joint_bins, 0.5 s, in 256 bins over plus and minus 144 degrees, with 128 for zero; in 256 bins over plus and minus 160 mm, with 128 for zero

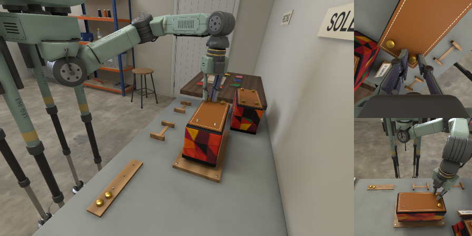R joints -60 114 89 86 66 93 -150, 756 133 970, 0 0 -100, -84 -55 0, 22. Torso joints 616. Base. Camera 804 -490 1209, -23 84 -49, 95 30 6

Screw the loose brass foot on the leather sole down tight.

128 123 123 128 133 132 180 26 128 128 128 128
